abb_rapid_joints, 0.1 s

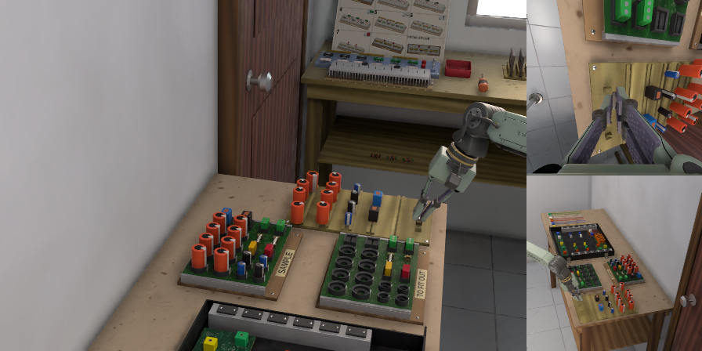R joints -49 108 79 138 89 68 -144, 591 -188 43, 31 -26 -91, 70 -58 41, 6. Torso joints 567. Base. Camera 1544 939 809, -40 -81 -43, -90 44 3
MoveAbsJ [-49.4,108.1,79.2,137.6,89.1,68.3,-143.6], vmax, fine, tool0;
g_MoveTo 5.7;
Set_torso [566.5];
Set_base [0.0,0.0,0.0];

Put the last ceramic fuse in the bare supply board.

MoveAbsJ [-55.2,106.7,76.0,134.6,86.2,68.8,-135.0], vmax, fine, tool0;
g_MoveTo 0.0;
Set_base [0.2,0.0,0.0];
